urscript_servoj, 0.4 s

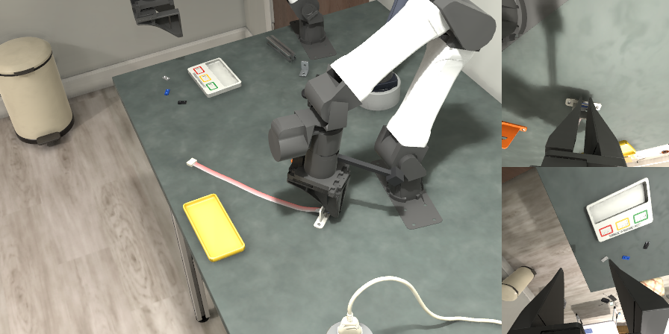R joints 1 25 75 80 91 0, 397 -295 117, -1 -2 -100, -2 100 -2, 75. L joints -7 -24 144 53 84 -46, 208 332 25, 11 -8 -99, 63 77 1, 12. Camera 492 1200 950, -11 -74 -66, -97 23 -9
servoj([0.0251, 0.4337, 1.3129, 1.4022, 1.5954, 0.0060]) # right
rq_move(0) # right
servoj([-0.1136, -0.4117, 2.5185, 0.9300, 1.4744, -0.7963]) # left
rq_move(216) # left

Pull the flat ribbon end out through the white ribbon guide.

servoj([-0.2638, -0.5166, 2.5632, 1.0036, 1.4685, -0.9482]) # left
rq_move(222) # left
